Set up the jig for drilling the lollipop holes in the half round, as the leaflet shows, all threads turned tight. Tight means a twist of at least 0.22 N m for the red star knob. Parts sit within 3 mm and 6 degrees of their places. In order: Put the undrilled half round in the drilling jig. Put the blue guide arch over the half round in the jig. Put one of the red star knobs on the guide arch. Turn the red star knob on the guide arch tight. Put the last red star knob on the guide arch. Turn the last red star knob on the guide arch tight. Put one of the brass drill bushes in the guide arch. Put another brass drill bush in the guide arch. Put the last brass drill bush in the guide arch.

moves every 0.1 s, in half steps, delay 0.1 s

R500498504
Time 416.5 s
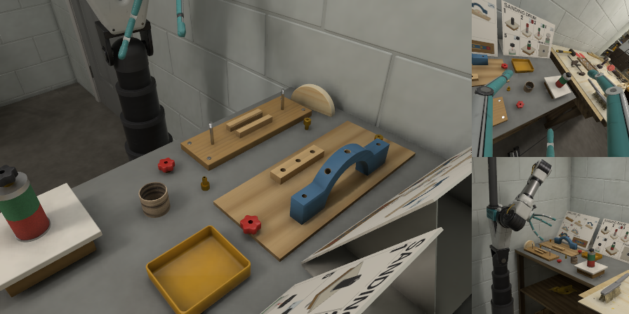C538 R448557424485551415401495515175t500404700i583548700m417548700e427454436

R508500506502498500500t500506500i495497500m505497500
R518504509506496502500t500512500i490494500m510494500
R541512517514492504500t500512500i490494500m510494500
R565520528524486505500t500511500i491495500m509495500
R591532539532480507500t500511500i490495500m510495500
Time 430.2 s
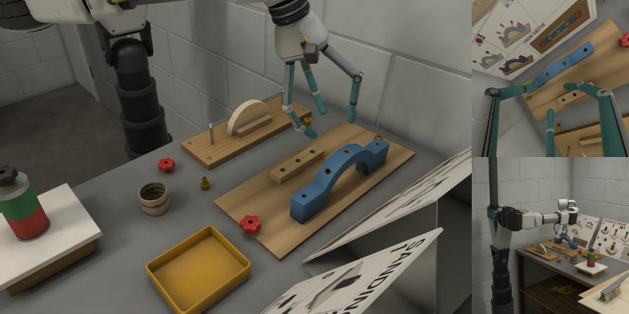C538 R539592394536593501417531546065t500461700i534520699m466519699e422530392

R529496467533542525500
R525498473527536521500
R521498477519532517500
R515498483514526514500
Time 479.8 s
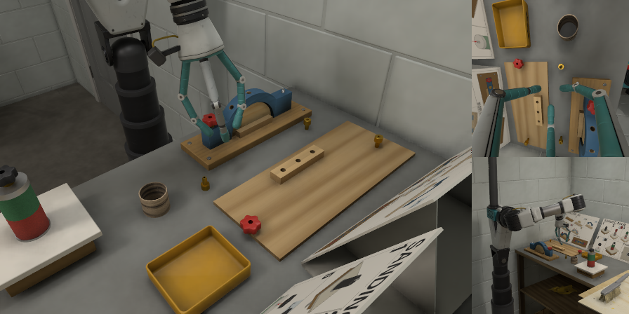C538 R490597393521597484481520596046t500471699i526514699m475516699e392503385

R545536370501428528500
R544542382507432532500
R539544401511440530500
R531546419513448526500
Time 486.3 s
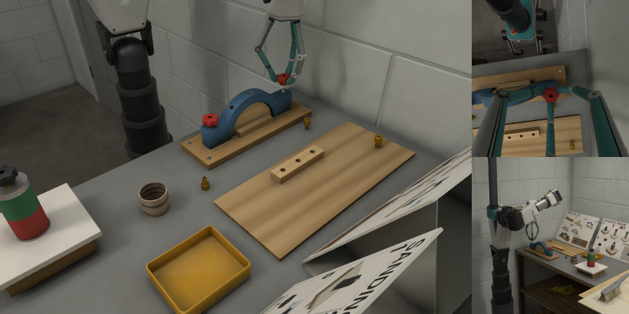C538 R524601458500600500600500503029t500479698i520511699m484510699e449503417

hold
Rt501518494i475483489m521488491
Rt501514496i480486492m516491494
Rt501514496i479486492
Rt501514496
R498498500t501514496
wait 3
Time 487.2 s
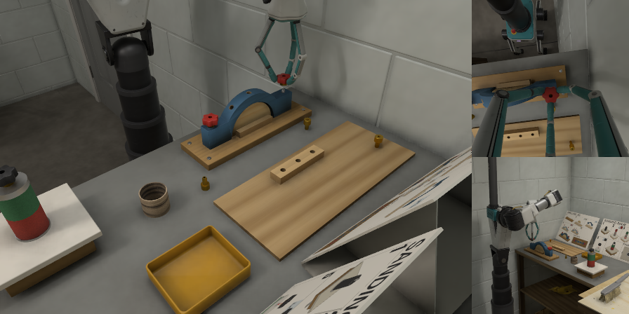C538 R524601458500600500600500503029t500479699i520511699m484510699e449503417

hold
R500504502
R500510502
R500518502t501515496i478486491m515492495
R500520502500500498500
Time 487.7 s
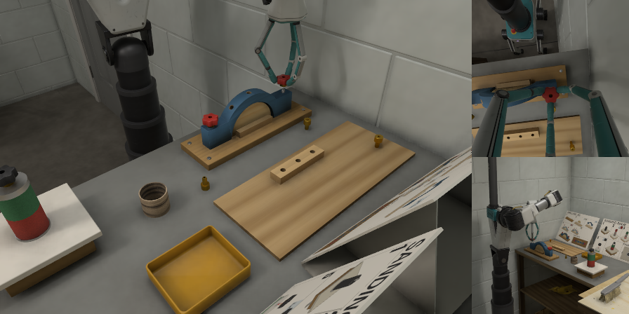C538 R524602457500600500600500503029t500479699i520511699m484510699e449504417

R498520502
R498516502
hold
hold
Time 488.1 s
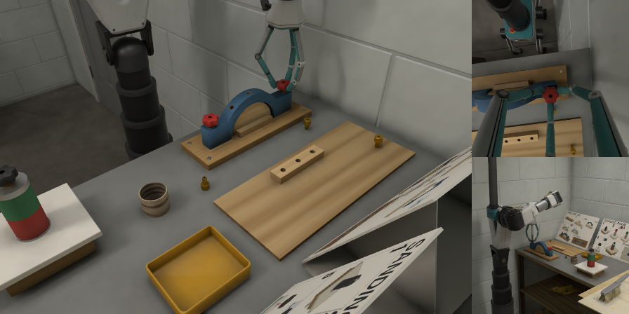C538 R524605457500600500600500503029t500479699i519511699m483510699e449506416

R500502502t501517495i476484490m519489493
Rt501519494i474482488m522488491
Rt501521493i471481487m524486490
Rt501521493m524487490
R500502502498524500500t501520494i473482489m523488491
R500502502498570500500t501519494i474482489e502482510
R498502502498614500500t501519494i474483489m521488492
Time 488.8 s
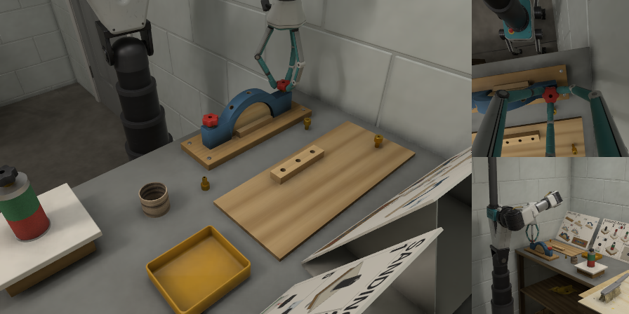C538 R524605457501600500600499498029t500479699i519510699m484510699e449506416

R498502502500642500500
R498502502500654500500e505470518
R498502502500658500500t501518494i473486489m519486492
R500502504500658500500t501518494
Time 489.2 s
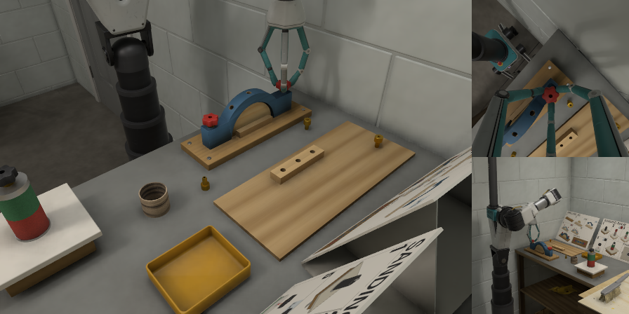C538 R524605457500600500573500431029t500479699i520509699m484511699e450501419

R500502504500658500500t501518494i473487489e504488510
R500500504500658500500t501518495i474487490
R500500504500658500500t501519495i474487490m519486492e502504500
R500500504500658500500t501519494
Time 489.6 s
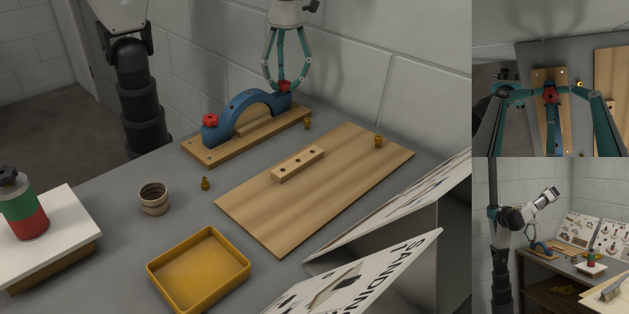C538 R524605458500600500495500400029t500479699i519509699m484511699e450498421

R500502504500658500500t501519494e500510496
R500500502500658500500t501518494
R502500504500656500500t501518494e502508498
R502500502500656500500t501518495i474487490
